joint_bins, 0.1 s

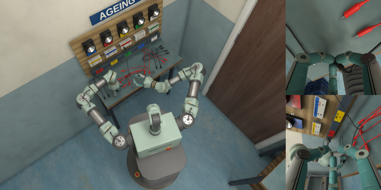R joints 104 39 -125 133 -5 -58 -36, 527 -22 971, 72 67 -17, -26 4 -96, 22, tips 0 -19 147, 16 9 147, -17 9 147. L joints 99 30 -106 91 -111 93 -41, 539 159 838, 0 0 -100, 31 -95 0, 7, tips 0 14 132, 9 -1 131, -10 -7 133. Torso joints 262. Base. Camera -287 135 2298, 44 -11 -89, -31 -95 -3

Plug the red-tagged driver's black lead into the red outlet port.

128 128 128 128 128 128 128 39 128 128 128 128 128 128 128 128 128 126 129 127 129 126 125 132 0 128 128 128 128 128 128 128 128 128 128 128 128 128
